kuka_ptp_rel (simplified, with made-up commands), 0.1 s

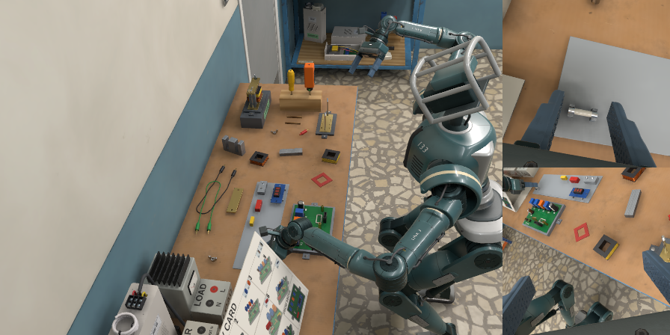R joints 56 116 -37 109 -26 74 -31, 331 -383 302, 42 67 -62, 62 -71 -34, 110. L joints 77 61 -83 93 -121 53 40, 609 344 41, 63 -2 -77, -2 -100 1, 45. Torso joints 251. Base. Camera 301 1310 1357, 22 -71 -67, -97 -20 -11

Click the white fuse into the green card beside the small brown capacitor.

R: PTP_REL {A1 -0.02, A2 0.00, A3 0.05, A4 0.01, A5 -0.01, A6 0.00, A7 0.03}
L: PTP_REL {A1 -0.36, A2 -0.22, A3 -0.15, A4 -0.14, A5 -0.82, A6 -0.19, A7 0.66}
